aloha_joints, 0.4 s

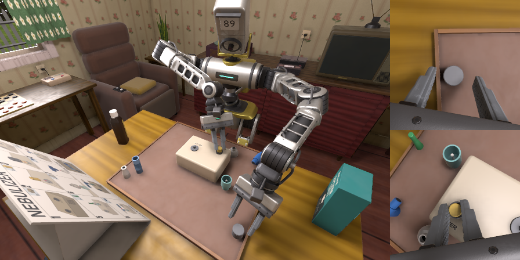R joints 120 1 -112 88 -81 49 -134, 475 124 113, 38 34 -86, 67 -75 0, 18. L joints 102 33 -113 52 110 -54 -5, 685 281 69, 47 -16 -87, -32 -95 0, 54. Torso joints 342. Base. Camera 951 299 584, -68 -40 -62, -49 87 -3
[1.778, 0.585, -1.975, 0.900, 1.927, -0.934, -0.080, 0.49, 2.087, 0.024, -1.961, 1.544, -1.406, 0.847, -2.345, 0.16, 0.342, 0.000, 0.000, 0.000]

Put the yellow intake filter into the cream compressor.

[1.747, 0.577, -1.968, 0.886, 1.921, -0.914, -0.086, 0.49, 2.086, 0.022, -1.963, 1.545, -1.408, 0.845, -2.340, 0.29, 0.342, 0.000, 0.000, 0.000]
